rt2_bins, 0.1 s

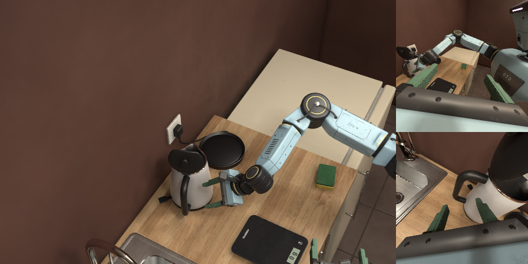R 621 -384 159, 70 -36 -62, -13 -91 38, 63. L 397 45 417, -37 -90 -25, -90 41 -16, 110. Camera 864 627 1619, -14 -66 -74, -97 25 -4

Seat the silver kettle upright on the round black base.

0 132 130 128 127 128 131 109 128 128 128 128 128 128 0
